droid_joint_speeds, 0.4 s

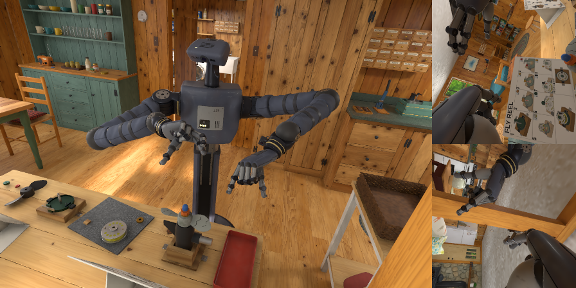R joints 66 45 -53 122 19 -40 -7, 608 -88 481, 98 1 -20, 8 91 41, 96, tips 15 -12 123, 23 106 124, 6 106 125, -10 40 66, -21 39 60. L joints -60 137 61 98 116 -21 -39, 626 100 377, 52 -12 -85, -23 94 -27, 72, tips 15 12 123, 15 -105 124, 6 -43 74, -10 -40 67, -21 -39 60. Torso joints 750. Base. Camera 1160 -40 806, -89 6 -46, 4 100 7

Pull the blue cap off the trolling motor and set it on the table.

[0.17, -0.11, -0.01, -0.18, 1.07, -0.42, 0.06, 0.00, 0.000, 0.000, 0.000, 0.000, 0.000, 0.000, 0.000, 0.000, 0.000, 0.000, 0.000, 0.000, 0.000, 0.000, 0.000, 0.00, 0.00, 0.00, 0.00, 0.00, 0.00, 0.00, 0.25, 0.000, 0.000, 0.000, 0.000, 0.000, 0.000, 0.000, 0.000, 0.000, 0.000, 0.000, 0.000, 0.000, 0.000, 0.000, 0.000, 0.000, 0.000, 0.000]
